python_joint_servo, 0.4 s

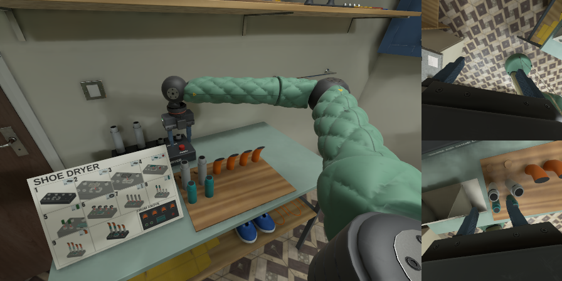R joints 97 60 -93 115 -87 91 -116, 694 -305 263, 1 -1 -100, -16 -99 1, 59. L joints 19 117 -6 102 118 -98 8, 527 693 539, 0 0 -100, 0 -100 0, 110. Torso joints 679. Base. Head -35 33. Camera 131 -50 659, 68 -49 -54, -58 -81 0
right.servo_j([1.689, 1.050, -1.623, 2.011, -1.511, 1.589, -2.016])
right.gripper.move(0.059)
left.servo_j([0.334, 2.034, -0.112, 1.782, 2.056, -1.706, 0.142])
left.gripper.move(0.110)
torso.move(0.679)
base.move(0.000, 0.000, 0.000)
head.move(-0.619, 0.570)

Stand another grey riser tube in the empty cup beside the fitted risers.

right.servo_j([1.629, 1.069, -1.672, 2.040, -1.575, 1.512, -2.007])
left.servo_j([0.338, 2.033, -0.115, 1.784, 2.055, -1.706, 0.141])
head.move(-0.618, 0.570)
